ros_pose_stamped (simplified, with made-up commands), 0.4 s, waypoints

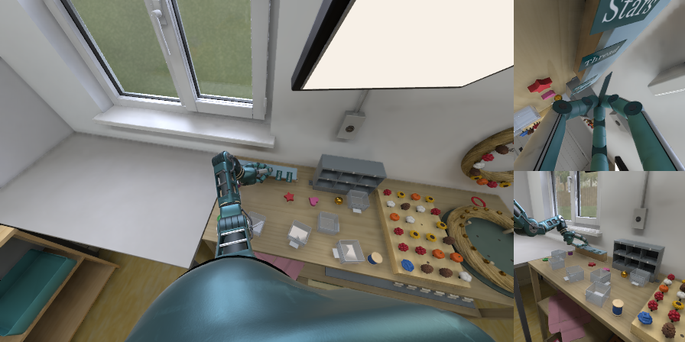R 568 -249 120, 16 -92 -35, 43 -26 87, 1, tips 0 -10 153, 7 4 153, -7 4 153. Base. Camera 102 -25 765, 59 -21 -78, -33 -94 0
pose: {position: {x: 0.5683, y: -0.2487, z: 0.1202}, orientation: {x: 0.791, y: 0.227, z: -0.059, w: 0.565}}
gripper: {position: 0.0015}
thumb: {thumb_x: 0.0000, thumb_y: -0.0102, thumb_z: 0.1525}
index: {index_x: 0.0075, index_y: 0.0043, index_z: 0.1531}
middle: {middle_x: -0.0072, middle_y: 0.0041, middle_z: 0.1526}
base: {forward: 0.0000, left: 0.0000, turn_left: 0.000}

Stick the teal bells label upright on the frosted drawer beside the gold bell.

pose: {position: {x: 0.5182, y: -0.2923, z: 0.1257}, orientation: {x: 0.815, y: 0.165, z: -0.027, w: 0.555}}
gripper: {position: 0.0063}
thumb: {thumb_x: 0.0000, thumb_y: -0.0130, thumb_z: 0.1531}
index: {index_x: 0.0091, index_y: 0.0054, index_z: 0.1532}
middle: {middle_x: -0.0100, middle_y: 0.0053, middle_z: 0.1531}
base: {forward: -0.0002, left: 0.0000, turn_left: 0.000}
